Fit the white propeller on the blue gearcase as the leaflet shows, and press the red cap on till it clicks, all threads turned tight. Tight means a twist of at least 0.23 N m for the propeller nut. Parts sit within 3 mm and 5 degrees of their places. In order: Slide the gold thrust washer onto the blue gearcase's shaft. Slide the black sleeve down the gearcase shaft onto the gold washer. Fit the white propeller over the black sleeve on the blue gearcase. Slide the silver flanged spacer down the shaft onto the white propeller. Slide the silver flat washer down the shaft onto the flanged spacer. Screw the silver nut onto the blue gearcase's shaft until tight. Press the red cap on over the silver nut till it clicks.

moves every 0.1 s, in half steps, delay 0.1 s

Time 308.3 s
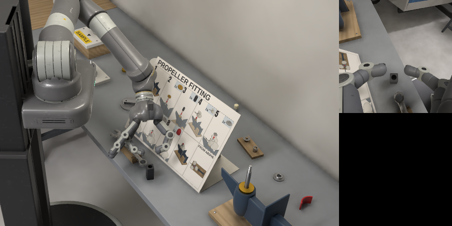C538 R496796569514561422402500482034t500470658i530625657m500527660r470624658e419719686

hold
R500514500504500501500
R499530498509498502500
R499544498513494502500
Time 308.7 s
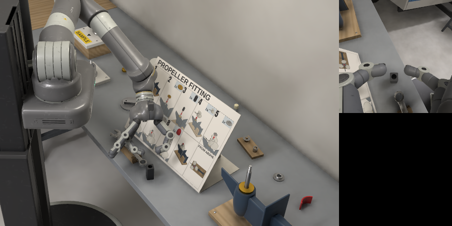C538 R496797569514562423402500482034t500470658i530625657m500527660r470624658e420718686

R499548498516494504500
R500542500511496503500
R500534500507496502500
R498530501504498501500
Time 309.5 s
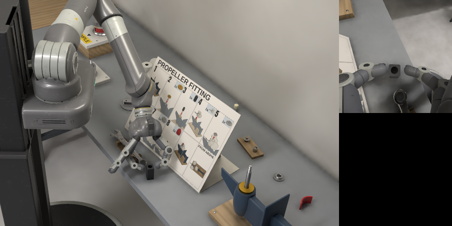C538 R496814568515571431402500478034t500470658i530625657m500527660r470624658e437712684

hold
hold
hold
hold
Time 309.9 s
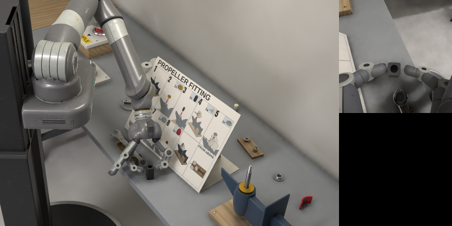C538 R496816569515571431402500478034t500470658i530625657m500527660r470624658e438713684

R501500498t500505500m500496500
Rt500506500m500495500
Rm500495500
Rm500495500
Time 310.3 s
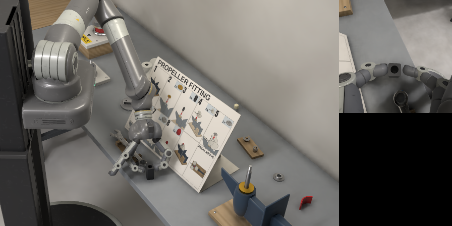C538 R496816568515571431402500478026t500474658i530625657m500524660r470624658e439712684

Rt500502500m500495500
Rt500503500m500495500
Rt500500499m500498499r500500499
Rt500503497i500496504m500493496r500498502
R500500500t500506496i500493506m500488493r500494505
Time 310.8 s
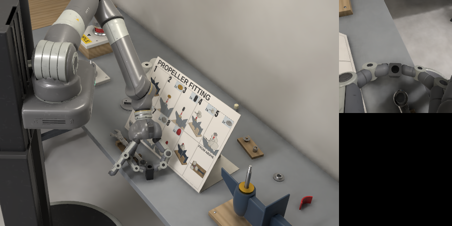C538 R496816568515571431402500478021t500476658i530625657m500520661r470623658e439712684

Rt500507496i500493506m500487493r500492506
Rt500509496i500492506m500487494r500491507
Ri500492506r500492506
Ri500492506r500492505
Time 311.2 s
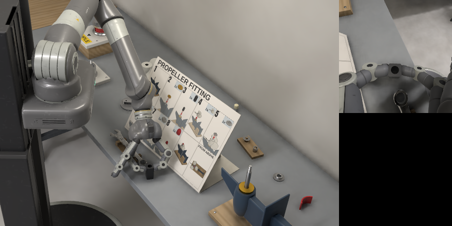C538 R496816568515571431402500478018t500477657i530617663m500518659r470614665e439712684

Rt500508497i500492505m500487494
Ri500492505r500495503
R500498500i500494504r500493504
R500490500i500493504
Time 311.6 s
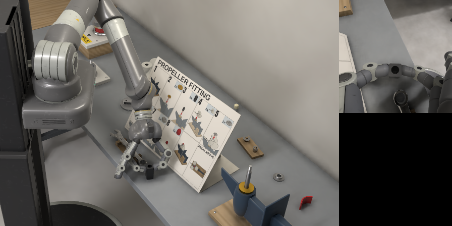C538 R496816568515571431402500478018t500477657i530607670m500519659r470606671e439712684

R500480500
R500466500i500498501r500497501
R503450497i500498501r500497501
R522436489500498500500
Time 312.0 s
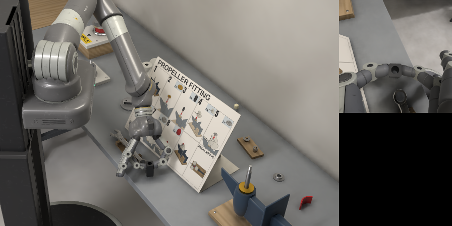C538 R496811568516571431402500478018t500477657i530601674m500519659r470600674e437709684

R542426479r500496501
R557422473500498500500
R564422469500496500500
R568422468498494499500e542456479
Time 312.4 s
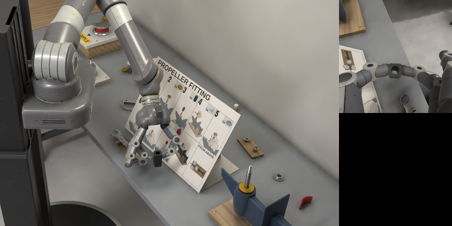C538 R504796565516571432403500477018t500477657i530600675m500519659r470595676e440699681

R568424468498494499500
R566424468
R568422468499496498500
R568422468498494499500
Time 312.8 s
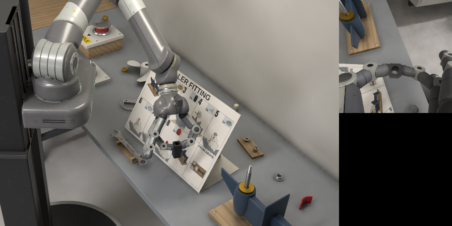C538 R519778558519571432404500473018t500477657i530599675m500519659r470594676e450690676

R566424468498494501500
R570428467500492500500
R574434461499490498500
R578448454499484498500
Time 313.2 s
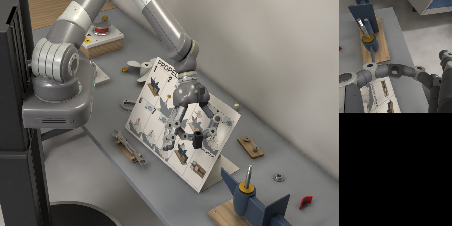C538 R534761550522571433405499468018t500477657i530599675m500519659r470594676e459682669

R581460451499478498500
R584472444498476499500
R584484440498478499500
R579496441500480500500
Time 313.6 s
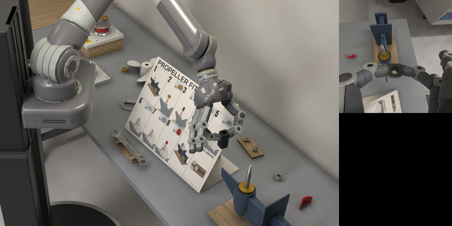C538 R552752539531571436411499455018t500477657i530599675m500519659r470594676e471671654

R570502446502484499500
R552504458501488498500
R535504471499492498500
R517504489499494498500
